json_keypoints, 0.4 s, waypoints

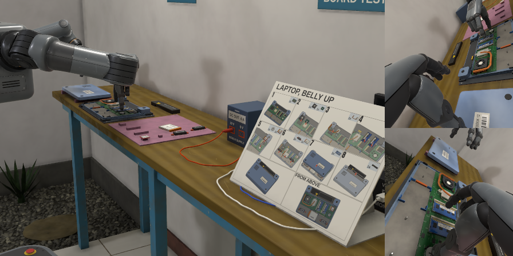R 521 -27 48, 4 14 -99, 42 90 14, 47, tips 17 3 123, 27 90 125, 6 44 75, -13 40 66. L 590 319 124, 11 -24 -97, -38 89 -26, 96, tips 17 13 122, 29 -106 123, 6 -107 125, -18 -107 121. Base. Camera -519 -1682 490, 63 73 -27, 76 -65 0
{"right": {"points": [516.0, -43.9, 166.6, 506.8, -57.1, 43.0, 535.1, 3.1, 52.7], "thumb": [16.8, 3.1, 123.3], "index": [27.5, 89.6, 124.6], "middle": [5.6, 43.8, 74.7], "ring": [-13.1, 40.5, 66.4]}, "left": {"points": [576.9, 347.7, 239.3, 568.1, 370.7, 108.3, 612.2, 267.8, 138.7], "thumb": [16.9, 12.7, 122.0], "index": [29.1, -106.0, 123.5], "middle": [5.6, -106.9, 124.6], "ring": [-18.0, -107.0, 121.0]}, "base": [0.0, 0.0, 0.000]}

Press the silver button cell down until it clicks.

{"right": {"points": [516.4, -42.9, 147.5, 507.9, -54.8, 23.8, 536.1, 5.4, 34.4], "thumb": [17.0, 2.4, 123.2], "index": [27.4, 89.8, 124.6], "middle": [5.6, 43.8, 74.3], "ring": [-13.3, 40.3, 65.8]}, "left": {"points": [576.6, 347.8, 239.5, 567.9, 370.8, 108.5, 612.0, 267.9, 138.9]}}
